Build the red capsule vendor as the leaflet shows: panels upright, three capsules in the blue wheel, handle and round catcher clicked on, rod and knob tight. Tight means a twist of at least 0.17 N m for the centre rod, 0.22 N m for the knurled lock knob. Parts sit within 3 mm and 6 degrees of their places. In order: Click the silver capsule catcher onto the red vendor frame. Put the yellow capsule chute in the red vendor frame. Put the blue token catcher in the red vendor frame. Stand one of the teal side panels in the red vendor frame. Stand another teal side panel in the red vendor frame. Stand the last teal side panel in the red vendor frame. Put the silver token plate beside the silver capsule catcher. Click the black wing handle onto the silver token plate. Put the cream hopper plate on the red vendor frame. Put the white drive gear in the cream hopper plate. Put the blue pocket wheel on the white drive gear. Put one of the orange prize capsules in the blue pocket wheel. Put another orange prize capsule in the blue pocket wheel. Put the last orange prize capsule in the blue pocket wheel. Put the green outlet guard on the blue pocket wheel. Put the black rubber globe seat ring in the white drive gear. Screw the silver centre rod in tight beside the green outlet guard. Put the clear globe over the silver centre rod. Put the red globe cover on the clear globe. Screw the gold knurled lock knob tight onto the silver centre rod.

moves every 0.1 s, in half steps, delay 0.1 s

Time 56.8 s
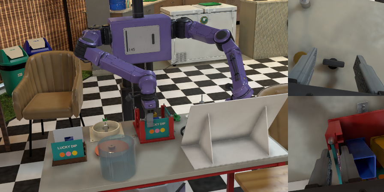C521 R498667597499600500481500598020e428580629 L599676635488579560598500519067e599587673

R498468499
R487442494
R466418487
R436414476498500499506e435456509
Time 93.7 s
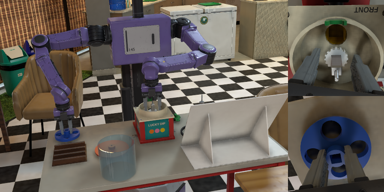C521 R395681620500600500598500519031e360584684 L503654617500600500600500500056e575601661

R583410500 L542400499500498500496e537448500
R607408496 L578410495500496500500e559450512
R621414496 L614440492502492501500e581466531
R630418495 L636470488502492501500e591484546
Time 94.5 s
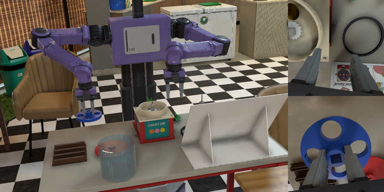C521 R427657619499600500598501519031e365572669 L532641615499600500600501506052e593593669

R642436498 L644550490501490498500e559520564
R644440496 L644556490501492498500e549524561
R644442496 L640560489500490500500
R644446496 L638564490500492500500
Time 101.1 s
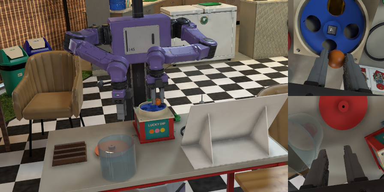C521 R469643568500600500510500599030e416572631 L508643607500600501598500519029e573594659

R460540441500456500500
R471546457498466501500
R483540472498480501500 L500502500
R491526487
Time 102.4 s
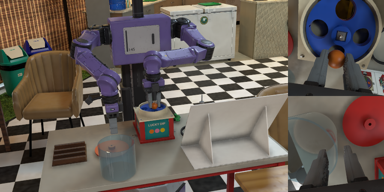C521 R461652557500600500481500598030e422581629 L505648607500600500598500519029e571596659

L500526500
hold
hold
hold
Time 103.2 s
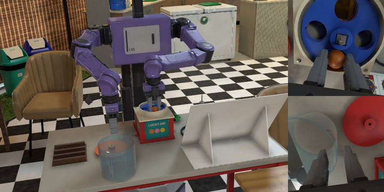C521 R461652557500600500481500598030e422581629 L505652607500600500598500519040e571599660

hold
L500496500
L502480501
L510462501500504500515
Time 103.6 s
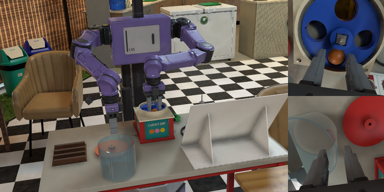C521 R461652557500600500481500598030e422581629 L505652607500600500598500519037e571599660

L539452502500516500500e534480505
L569454505500530500500e557486518
L598468506500542500500e573498529
L612482508500548500500e581506539
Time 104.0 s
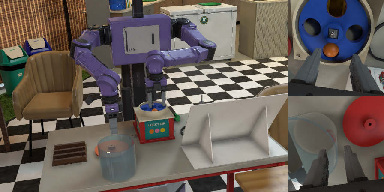C521 R461652557500600500481500598030e422581629 L509646607500600500599500512052e575596660

L618498508500550500500e579514545
L618506508501552498500e574516548
L619512506501552498500e569516550
L618516508501552498500e564518553
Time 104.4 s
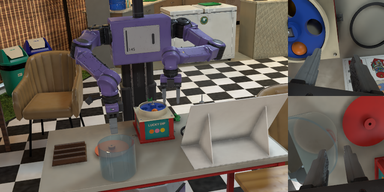C521 R462652557500600500481500598030e422581629 L527644608499600500599501485052e588598667

L618520508501552498500e559520556
L618524508500550500500e555520557
L618526508500550500500e549518555
L618528508501550498500e547516557
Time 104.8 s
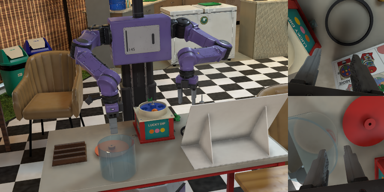C521 R462652557500600500481500598030e422580629 L546647609499600500591500458052e598601675

L618530508501552498500e539516552
L618532508501552498500e536514551
L619534506500552500500e532514550
L618538508500552500500e528512547
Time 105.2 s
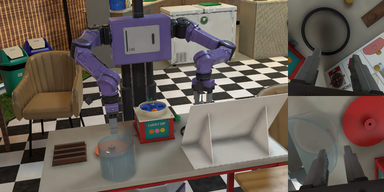C521 R461652557500600500481500598030e422581629 L564652611500600500576500435052e604603684

L618540508500552500500e525510544
L618544508501552498500e522510541
L618546508501552498500e521498535
L618552508498552499500e521494531
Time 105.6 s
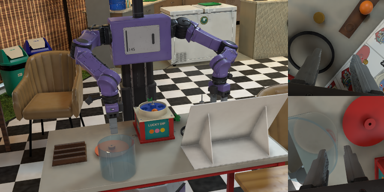C521 R462652557500600500481500598030e422580629 L583658612499600500554501416052e609605691

L616560507498550499500e514498525
L610568508498548499500e507508521
L586568505499536498500e499514510
L555562505499524498500e495518505
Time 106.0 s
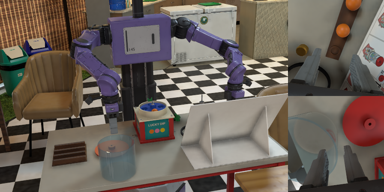C521 R462652557500600500481500598030e422580629 L601667613499600500529501404052e611605696

L526544503
hold
L502508501500502500500
hold
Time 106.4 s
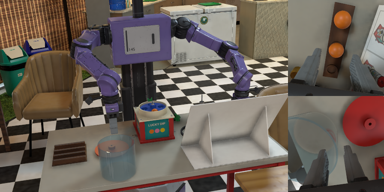C521 R462652556500600500481500598030e422580629 L608675613500600500519500402052e610607696

hold
hold
L498510499
L499522498
L498538499
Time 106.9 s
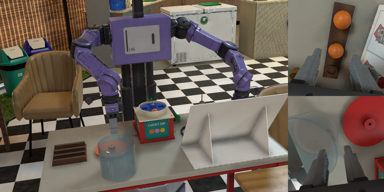C521 R462652557500600500481500598030e423580629 L608676613500600500519500402052e610608696

L498544499
L498542499
L500534500
hold
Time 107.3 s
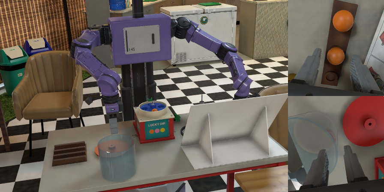C521 R462652557500600500481500598030e423580629 L608682613500600500519500402052e609609695

hold
L500504500
hold
hold
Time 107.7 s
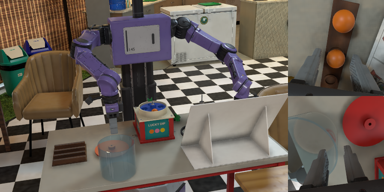C521 R462652557500600500481500598030e422580629 L608684613500600500519500402052e608610695

L500500500498500499460
L500500500498500499460
L502500501500500500466
hold
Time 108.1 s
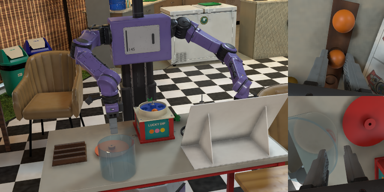C521 R461652557500600500481500598030e423580629 L608684613500600500519500402030e608610695

L500500500
hold
hold
L500482500e503500505
L494460500e510490509
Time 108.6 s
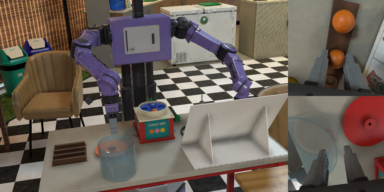C521 R462652557500600500481500598030e423580629 L608684613500600500519500402029e608610695

L470434502e514484508
L439418504e516478509
L409414506e512480503
L390418507e505482495
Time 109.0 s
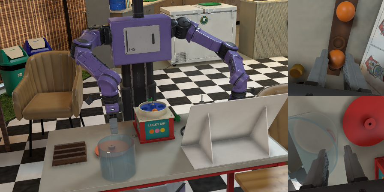C521 R462652557500600500481500598030e422581629 L603675613500600500519500402029e610608696

L378424508e498486485
L371430508e494488478
L367436509e488490470
L364440510e482490462
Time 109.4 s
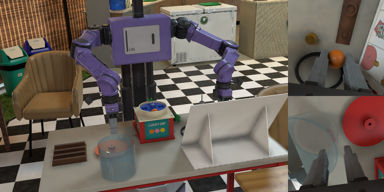C521 R461652557500600500481500598030e423581629 L584663614500600500519500402029e610606695

L362444510e475490454
L362446510e471490448
L362450510e466490445
L362452510e457488438
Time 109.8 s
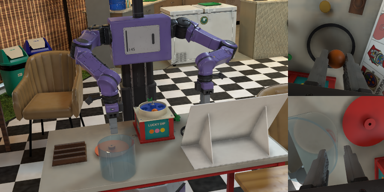C521 R462652557500600500481500598030e423581629 L563654616500600500519500402029e607604688

L361454509e451486437
L361456509e444484433
L358460510e438484433
L358466510e429484433
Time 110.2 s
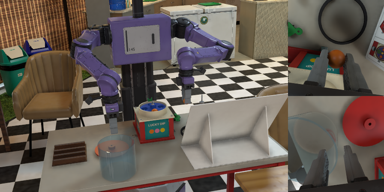C521 R462652557500600500481500598030e423580629 L541647617500600500519500402029e600602678

L358478510e422488437
L367490509e420496445
L398512507
L434526505
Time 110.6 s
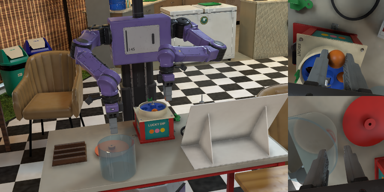C521 R461652557500600500481500598030e423580629 L519643618500600501519500402029e588600668

L468528502
hold
hold
hold
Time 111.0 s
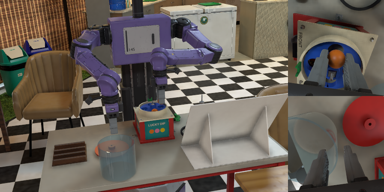C521 R462652557500600500481500598030e422580629 L513647619500600500519500402029e582602665

hold
hold
L499512502
L499522502
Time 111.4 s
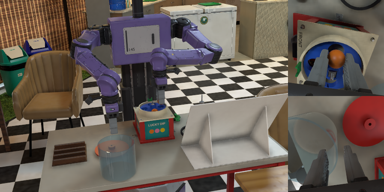C521 R461652557500600500481500598030e422580629 L513647619500600500519500402029e582602665

L499530502
L500530500
L500522500
hold
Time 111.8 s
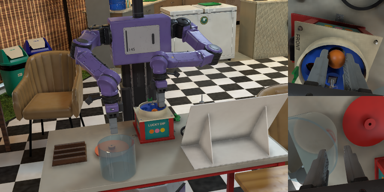C521 R461652557500600500481500598030e422580629 L513652619500600500519500402029e582604666

hold
hold
hold
L500500500500500500510
L500500500500500500508
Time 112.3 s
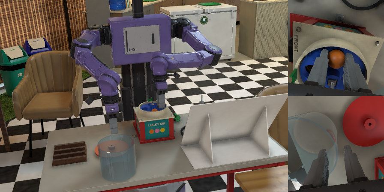C521 R461652557500600500481500598030e422580629 L513653619500600500519500402030e582605666

hold
hold
L500496500
L502480501e502498501
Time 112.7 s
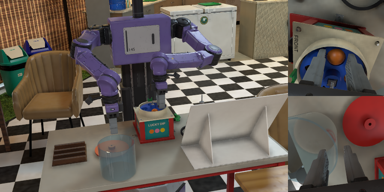C521 R461652557500600500481500598030e422580629 L513653619500600500519500402037e582605666

L510464501500500500515
L544458500
L584462498e559480527
L617476497e578488547
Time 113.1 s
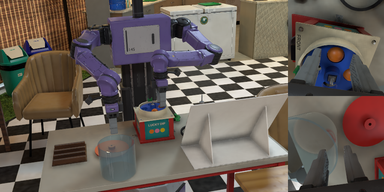C521 R461652557500600500481500598030e423580629 L515649619500600500519500402052e583603666

L636490496e583496558
L642504498500500500500e579502566
L644512496e574504570
Re500506500 L644518498e568504571
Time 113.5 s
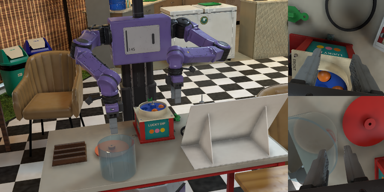C521 R462652557500600500481500598030e422581629 L534646618499600500519500402052e596602674

L644522498e559504570
L644524498e554502569
L642526496e546500565
L642530496e539498561
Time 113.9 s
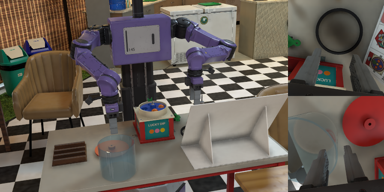C521 R461652557500600500481500598030e422581629 L557649618499600500519500402052e606603686

L642532498e534498557
L642534498e527500551
L642536498e523500544
L640538497e517500536
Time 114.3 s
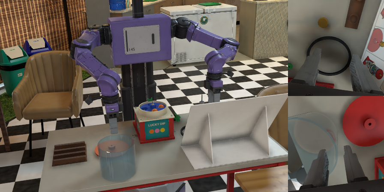C521 R461652557500600500481500598030e422581629 L579654617499600500519500402052e612602695

L640542497
L638546497
L635552498
L629558498
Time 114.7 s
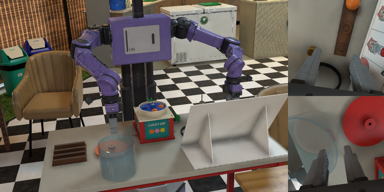C521 R462652557500600500481500598030e422581629 L601660617499600500519500402052e614602699

L619564498
L589566500
L556560499
L527542499
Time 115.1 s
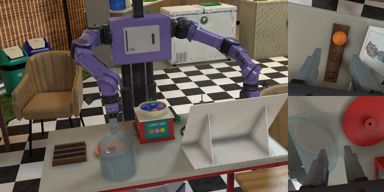C521 R462652557500600500481500598030e422581629 L620670616499600500519501402052e613603699

hold
hold
hold
hold
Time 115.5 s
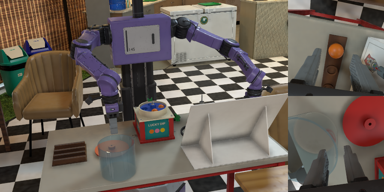C521 R462652557500600500481500598030e422581629 L624675616500600500519500402052e612604698

L498510499
L498522499
L496536499
L498544499
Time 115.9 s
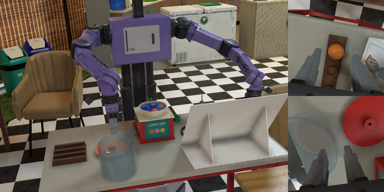C521 R462652557500600500481500598030e422581629 L623677616500600500519500402052e612605698

L498540499
L500532500
L500520500
hold
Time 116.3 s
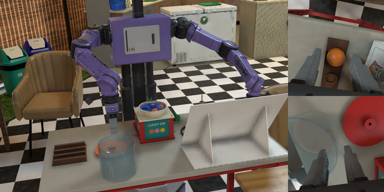C521 R462652557500600500481500598030e422581629 L623683616500600500519500402052e611607696

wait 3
L500500500500500500460
L500500500500500500460
L500500500500500500460
hold
hold
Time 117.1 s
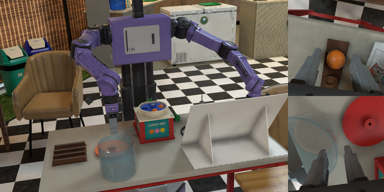C521 R462652557500600500481500598030e422581629 L623684616500600500519500402052e610607696

L500500500498500499460
L499500502498500499490
L499500502500500500490
L499500502500500500490
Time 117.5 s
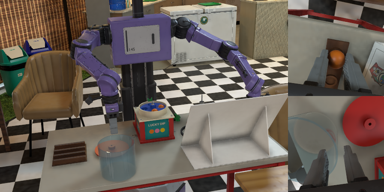C521 R462652557500600500481500598030e422581629 L623684616500600499519499402030e610607696

hold
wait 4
L500480500e503500505
L494458500
L467432499
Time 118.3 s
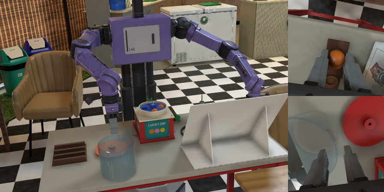C521 R462652557500600500481500598030e422581629 L623684616500600499519499402029e611607697

L434414498
L405410499e516476511
L384414499e510480503
L373420500e504484495
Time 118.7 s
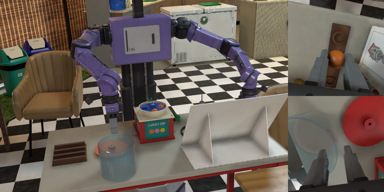C521 R462652557500600500481500598030e422581629 L616672616500600499519499402029e613604699

L367426500e498488485
L363432499
L361436501
L359438500e481490455
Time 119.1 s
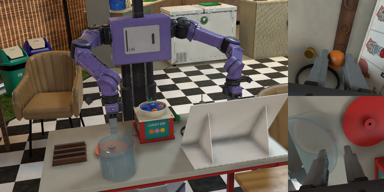C521 R462652557500600500481500598030e422581629 L596660616500600499519499402029e614601698

L359440500e477492450
L357444500e469494441
L357448500e464490436
L355450499e457490432
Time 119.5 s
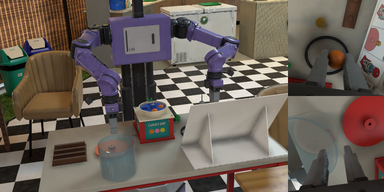C521 R462652557500600500481500598030e422581629 L574651616500600499519499402029e611600691

L355452499e451486428
L355454499e444484426
L355458499e436480424
L355462499e428478424
